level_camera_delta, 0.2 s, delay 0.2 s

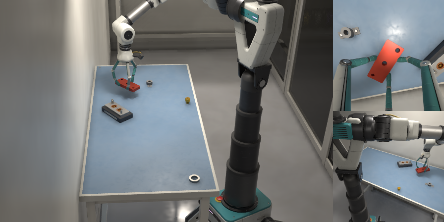R -197 1204 2240, -2 100 0, -64 -1 -77, 63, tips 0 -45 199, 29 18 199, -29 18 199. Base. Camera 2113, 1 52 85, 100 -1 0

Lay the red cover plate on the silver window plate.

R499464487504460507485t500522497i493484497m505485497 B500500500
